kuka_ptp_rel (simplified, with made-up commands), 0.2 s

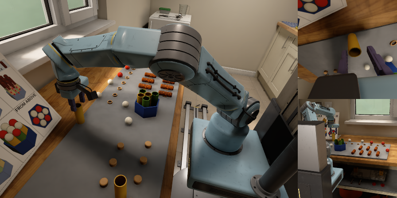R joints 134 -51 123 80 18 85 -38, 625 164 98, 1 -1 -100, 0 -100 1, 44. Torso joints 429. Base. Camera 290 569 495, 15 -80 -59, -97 -24 8

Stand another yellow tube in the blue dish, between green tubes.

PTP_REL {A1 0.04, A2 -0.02, A3 0.02, A4 -0.07, A5 -0.02, A6 0.07, A7 -0.02}
GRIP(28.4)
